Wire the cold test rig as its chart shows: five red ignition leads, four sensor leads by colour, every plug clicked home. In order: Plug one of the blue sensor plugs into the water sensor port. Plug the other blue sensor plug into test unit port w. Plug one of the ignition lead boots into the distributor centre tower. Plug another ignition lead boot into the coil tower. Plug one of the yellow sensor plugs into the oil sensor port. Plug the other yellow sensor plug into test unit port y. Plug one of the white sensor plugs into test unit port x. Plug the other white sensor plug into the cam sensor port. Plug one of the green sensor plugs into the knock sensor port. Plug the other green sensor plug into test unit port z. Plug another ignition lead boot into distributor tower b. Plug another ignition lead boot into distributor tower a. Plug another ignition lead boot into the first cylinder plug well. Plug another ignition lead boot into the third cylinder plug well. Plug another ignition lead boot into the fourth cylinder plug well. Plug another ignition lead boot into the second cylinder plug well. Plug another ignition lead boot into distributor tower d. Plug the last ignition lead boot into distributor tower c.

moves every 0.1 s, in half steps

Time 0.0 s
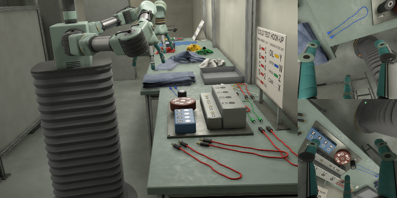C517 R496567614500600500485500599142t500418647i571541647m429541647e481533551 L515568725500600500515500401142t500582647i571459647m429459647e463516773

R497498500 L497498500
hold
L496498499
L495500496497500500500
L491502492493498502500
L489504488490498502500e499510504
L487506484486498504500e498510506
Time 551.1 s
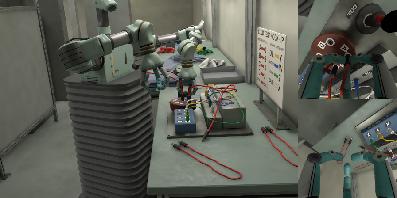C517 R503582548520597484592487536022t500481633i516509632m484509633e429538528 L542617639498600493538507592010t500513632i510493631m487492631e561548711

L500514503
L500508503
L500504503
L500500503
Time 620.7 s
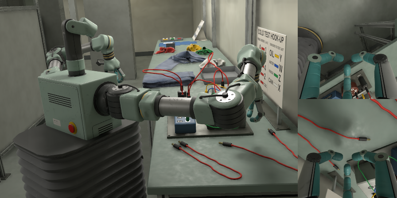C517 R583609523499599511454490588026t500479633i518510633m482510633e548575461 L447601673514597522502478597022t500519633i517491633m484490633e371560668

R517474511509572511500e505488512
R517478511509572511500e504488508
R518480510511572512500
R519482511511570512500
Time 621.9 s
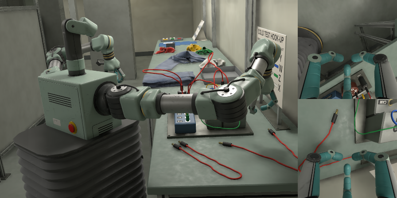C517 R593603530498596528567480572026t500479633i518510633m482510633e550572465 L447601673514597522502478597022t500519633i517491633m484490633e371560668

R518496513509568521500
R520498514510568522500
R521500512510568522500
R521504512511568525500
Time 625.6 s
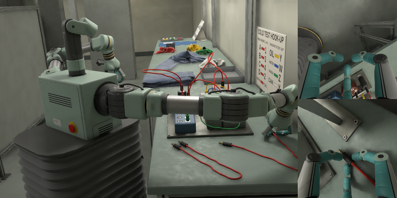C517 R617636550497581559503559419025t500480633i518510633m482510633e557580480 L447601673514597522502478597022t500519633i517491633m484490633e371560668

R497506500i495498500m505498500
R497506500t500505500i495498500m505498500
Rt500499500i495498500m502499500
R498508499t500500499i499500499
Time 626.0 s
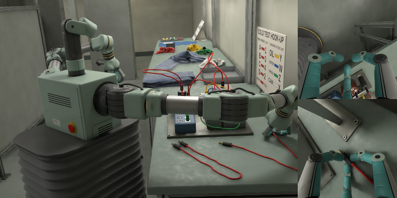C517 R617637550498581559503559419018t500482633i514508633m485508633e557580481 L447601673514597522502478597022t500519633i517491633m484490633e371560668

R498510499t500503498i496497497m505497497
R497510500i496498497
Rm505499497
Ri497499498
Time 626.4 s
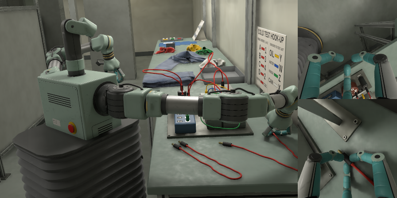C517 R617637550498581559503559419016t500482632i513507632m486507632e557581481 L447601673514597522502478597022t500519633i517491633m484490633e371560668

R498502499
R498492499
R498478499
R497464497
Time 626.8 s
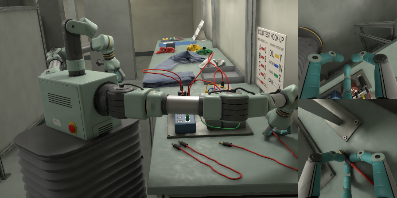C517 R617636550497581558503558419015t500484631i514507632m486507632e557580481 L448601673514597522502478597022t500519633i517491633m484490633e371560668

R496452499i496498498m505498498
R496448499t500502499i494498497m505498497
R497450500i493498496m506497496
R497458500t500502499m507497496
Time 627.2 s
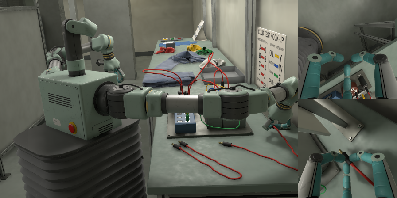C517 R617628550498581559503559419014t500486631i513506632m486507632e557578480 L447601673514597522502478597022t500519633i517491633m484490633e371560668

R497472500t500502499i492497495m508497495
Rt500503499i491497495m509497495
Ri490497494m509497494
Rt500503499i490496493m510497494
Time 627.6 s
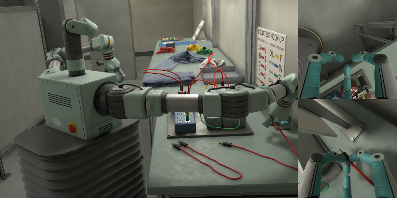C517 R617626550497581559503559419013t500487630i513506632m486506632e557577480 L447601673514597522502478597022t500519633i517491633m484490633e371560668

Ri489496492m511496493
Rt500503499i488496492m512496493
Ri487496491m512496492
hold
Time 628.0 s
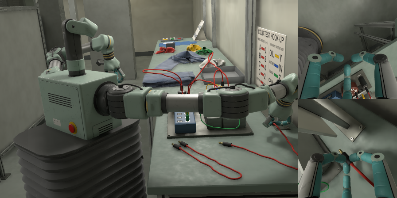C517 R617626550497581559503559419012t500488630i513506632m487506632e557577480 L447601673514597522502478597022t500519633i517491633m484490633e371560668

R494494495i486495490m513497491
R486490486i486496490
R476484472498498499500
R467478459496492499500
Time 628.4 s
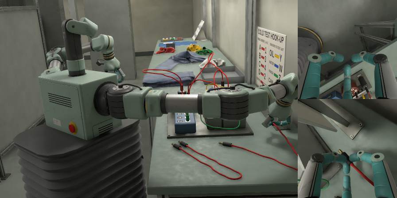C517 R615625548498581558504558419011t500488630i513506632m487506632e556577477 L447601673514597522502478597022t500519633i517491633m484490633e371560668

R458472454487482500500m514497491
R452466454476466498500
R450460463467454496500t500501500m514498491
R448454472462446492500i486496490
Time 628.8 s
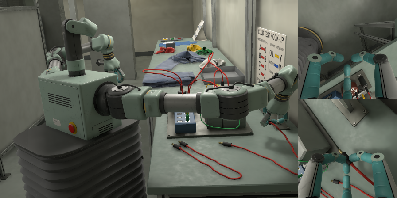C517 R608620540490588547520548414011t500489630i513506632m487506632e555574474 L447601673514597522502478597022t500519633i517491633m484490633e371560668

R447450482461444488500
R447444492460442485500i485497490
R447442497461442480500m515498490e508454533
R449438507463442479500t500500501e506454534
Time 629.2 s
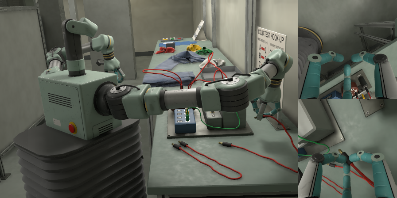C517 R599613538487596523550526418011t500489630i513506632m487506632e555569477 L447601673514597522502478597022t500519633i517491633m484490633e371560668

R451438514465442476500m514498491
R453436521468444476500i486497490
R457438526471444473500
R460438532473444470500i485497490m515498490
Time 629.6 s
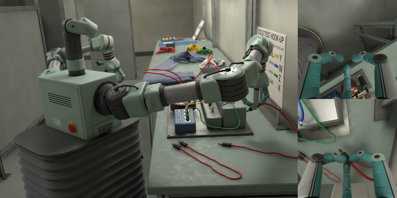C517 R593604540495600505573507432011t500488630i513506632m487506632e556562481 L447601673514597522502478597022t500519633i517491633m484490633e371560668

R463440537475444468500t500499501
R467440542477444465500
R471444546480444465500i485497489m515499490
R474446552484444463500t500499502
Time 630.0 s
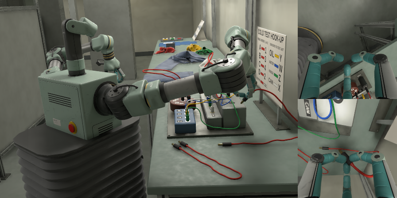C517 R588594547518598493591481463011t500488630i513506632m487506632e556556486 L447601673514597522502478597022t500519633i517491633m484490633e371560668

R478452554487444463500
R481454557491444461500
R484460560494444461500
R484466562498444459500t500498502
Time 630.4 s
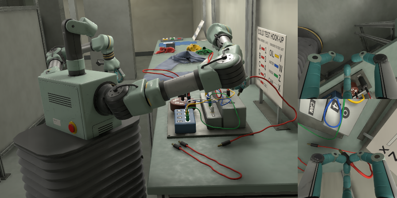C517 R586587557540592497591460493012t500488630i513506632m487506632e556554491 L447601673514597522502478597022t500519633i517491633m484490633e371560668

R487476565501444459500
R488486566504444459500
R491500566507442461500e515560510
R493512564510442461500m516499490e513568503
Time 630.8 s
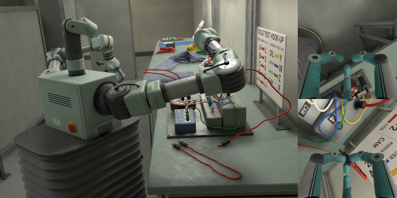C517 R585585568558581515578441520012t500487631i513506632m487506632e558558493 L447601673514597522502478597022t500519633i517491633m484490633e371560668

R494524560511448465500e511572496
R490536555510460472500e508562499
R488544545508474481500i484498488
R484550531
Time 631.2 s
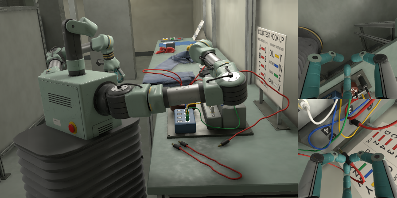C517 R584590577563571531564430531013t500487631i513506632m487506632e559569493 L447601673514597522502478597022t500519633i517491633m484490633e371560668

R484548518
R485542508
R489528504
R492516501
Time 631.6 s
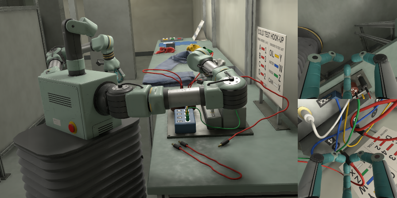C517 R582598579564569533562428532013t500487631i513507632m487506632e560573493 L447601673514597522502478597022t500519633i517491633m484490633e371560668

hold
hold
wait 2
R494506498497500503500
R491512498498500506500
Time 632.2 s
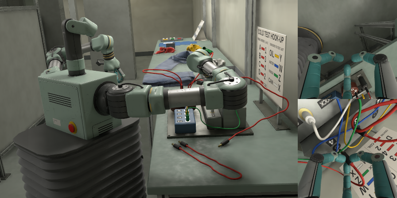C517 R582599579564570533562428532013t500487631i513507632m487506632e560573493 L447601673514597522502478597022t500519633i517491633m484490633e371560668

R493516499
R498514499
R504510498499500502500
R508508496
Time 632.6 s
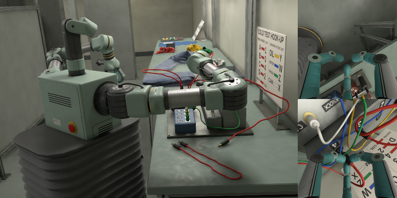C517 R582602579562572532564430533013t500487631i513507632m487507632e560574493 L447601673514597522502478597022t500519633i517491633m484490633e371560668

R505506497t500507496i487493492m513494492
R501506498
R498508499i487493491m513494491
R497510497i486493490m514493490
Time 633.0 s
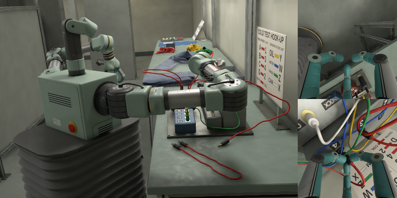C517 R582603579562572532564430533011t500489630i513506633m487506633e560575493 L447601673514597522502478597022t500519633i517491633m484490633e371560668

R497508497495500509500
R496506499490500521500t500505498
R496502499485500530500
R496500499483500533500
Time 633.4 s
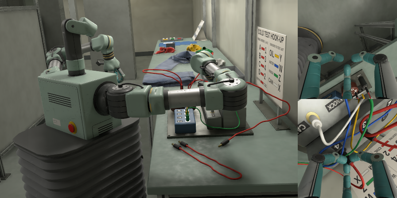C517 R582604579558576530568435535010t500490629i513507633m486506633e560574494 L447601673514597522502478597022t500519633i517491633m484490633e371560668

R496498499483500533500
R494498498483500533500m515493490
R493498499484500534500t500504498i485493490
R493500499484500534500
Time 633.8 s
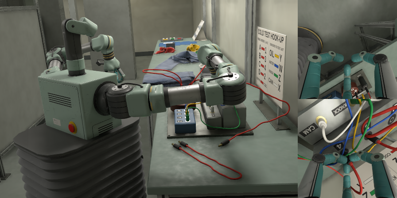C517 R582605579543588522578452540010t500491629i513506633m486506633e560570498 L447601673514597522502478597022t500519633i517491633m484490633e371560668

R496500499484500534500
R493502499484498531500t500505497
R494502498488498524500i484493489
Rm516493489
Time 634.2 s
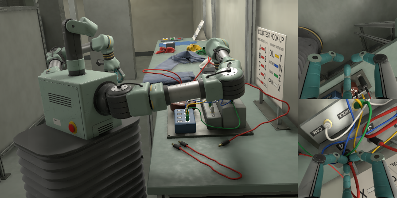C517 R581604579526596513585471544010t500492630i513506633m486507633e560567503 L447601673514597522502478597022t500519633i517491633m484490633e371560668

hold
hold
Rt500504497i485492490m516492490
hold
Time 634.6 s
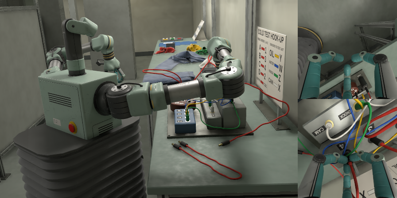C517 R581604579523596512586473544010t500492630i513507633m486507633e560566504 L447601673514597522502478597022t500519633i517491633m484490633e371560668

Ri485493490m515493490
hold
Rt500503498i486493491m515493491
hold
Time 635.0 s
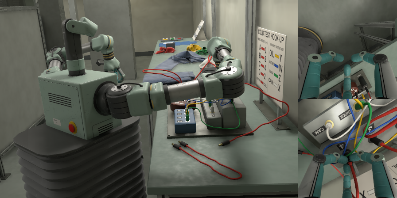C517 R581604579523596512586473544010t500492630i514507633m486507633e560566504 L447601673514597522502478597022t500519633i517491633m484490633e371560668

Rm514493491
hold
R496504499496500507500t500500499i489495493m511495493
R497504500494500513500t500495501i496499496m505498496
R502504501489500519500t500490503i501502499m499502499
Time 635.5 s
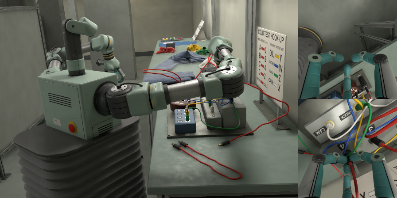C517 R581605578520597510587478545012t500489630i514507633m486507633e560566504 L447601673514597522502478597022t500519633i517491633m484490633e371560668

R505502504489500522500t500490503i503503499m498502499
R509500505489500522500i503503500m498503500
R512496505492500519500
R507494504494500513500
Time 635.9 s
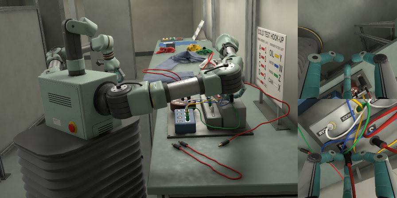C517 R582605579508600505588491546022t500481633i517510632m484510633e560564510 L447601673514597522502478597022t500519633i517491633m484490633e371560668

R504494501m500499500
Ri499500500m500499500
Rt500503500i498499500m502499500
Rt500505500i496497500m504498500
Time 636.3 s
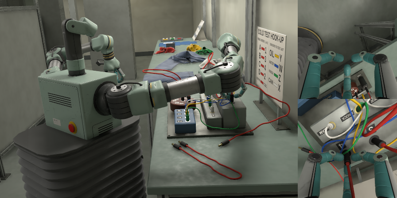C517 R582605579506600504589493546020t500483633i516509632m484509633e560564512 L447601673514597522502478597022t500519633i517491633m484490633e371560668

Rt500505500i496497500m504498500
R497498497t500504500i496497500m504498500
Rt500502500i496498500m500500499
Rt500500499i499500500m501500500
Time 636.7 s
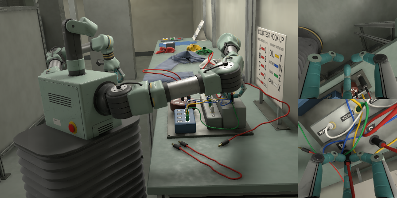C517 R582605579506600504589493546013t500486633i512507633m486508633e560564511 L447601673514597522502478597022t500519633i517491633m484490633e371560668

Rt500506496i491495494m509494494
Rt500512491i484491486m518490486
R498498499t500514490i482490484m519489484
R497498497t500513491i483490485m518489485
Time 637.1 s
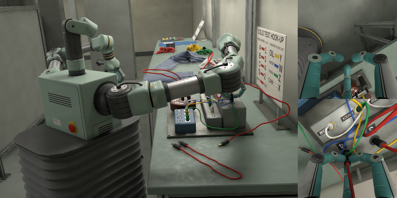C517 R582605579506600504589493546011t500487632i511506632m488507632e560564511 L447601673514597522502478597022t500519633i517491633m484490633e371560668

hold
R494502498
R494506498
R494512498t500514490i482489484m520489484
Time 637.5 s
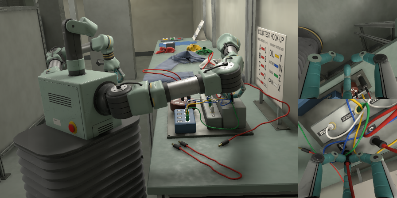C517 R582605579506600504589493546010t500487632i511507632m487507632e560564511 L447601673514597522502478597022t500519633i517491633m484490633e371560668

R495518496t500516488i480488481m522487481
R497522497t500517487i478487479m524486479
R497526497t500518486i477486478m525486477
R497528497
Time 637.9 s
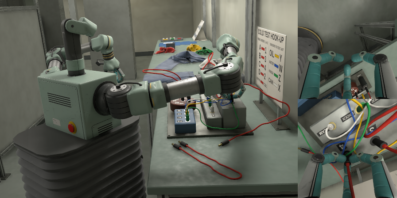C517 R582606579507600504589492546010t500488631i510508631m487507632e560565511 L447601673514597522502478597022t500519633i517491633m484490633e371560668

R495528496
hold
R497520497
R497514497
R497508497
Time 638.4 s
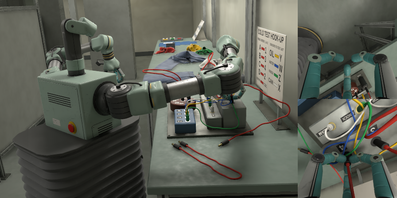C517 R582607579507600504589492546010t500488631i510508631m487508632e560565511 L447601673514597522502478597022t500519633i517491633m484490633e371560668

R497504497
R497500497
hold
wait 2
R497500497t500517487i479486479m525486478
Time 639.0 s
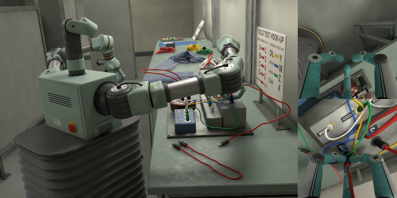C517 R582607579506600504589493546010t500488632i510508632m487507632e560565511 L447601673514597522502478597022t500519633i517491633m484490633e371560668

Rt500510492i487490488m517491487
Rt500500499i499497498m505498497
Rt500495501i505501501m498501501
Rt500494501i506501501m498502501
Rt500494501i506501501m498502501
Rt500498500i503501500
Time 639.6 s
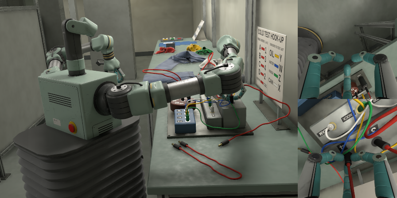C517 R582607579506600504589493546020t500482633i516509633m485509633e560565511 L447601673514597522502478597022t500519633i517491633m484490633e371559668

Ri501500500m499501500
R497492497t500499500i500501500m498501500
R497480497
R495460496m499500500
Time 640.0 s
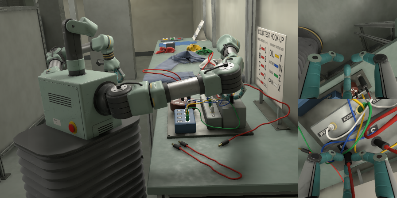C517 R581606579506600504589493546022t500481632i516509633m483510633e560564511 L447601673514597522502478597022t500519633i517491633m484490633e371560668

R495436496
R494428498
R494446498
R497470497498500499500
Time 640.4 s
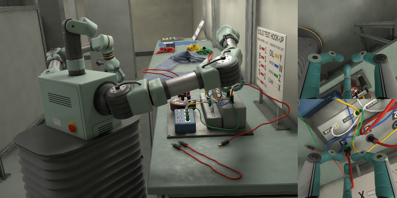C517 R581596579506600504589493546022t500481632i516510633m483510633e559558511 L447601673514597522502478597022t500519633i517491633m484490633e371559668

Rm501500500
hold
Rm501500499
hold
R496494499 L498494499
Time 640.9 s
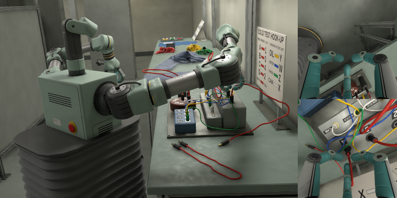C517 R581596579506600503589493546022t500481633i516510633m483509633e559557512 L447601673514597522502478597022t500519633i517491633m484490633e371560668

R496486499e501496508 L498486499e504492501
R497476497e501486508 L498476499e504480501
R498464499e501472508 L498464499e504468501
R498452499e501460508 L497452497e504458501
